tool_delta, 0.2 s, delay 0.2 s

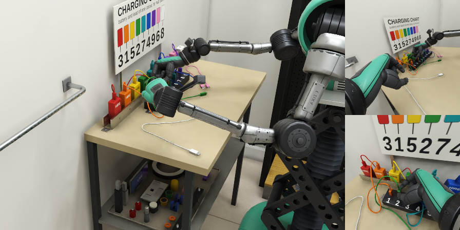R -35 669 1387, -34 77 -53, -90 -10 42, 4, tips 14 32 124, 16 57 126, 6 45 63, -10 43 55, -22 42 50. L 3 582 1100, 19 78 59, 54 42 -73, 8, tips 15 -31 125, 15 -64 125, 6 -44 74, -10 -40 66, -21 -39 60. Base. Camera 744, 2 50 87, 100 -4 0

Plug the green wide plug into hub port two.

R500500500500500500496t502509498i501492497m500500501r500499501l501500501 L500500500t500499500i500501500m500500500r500500499l500500500 B500500500
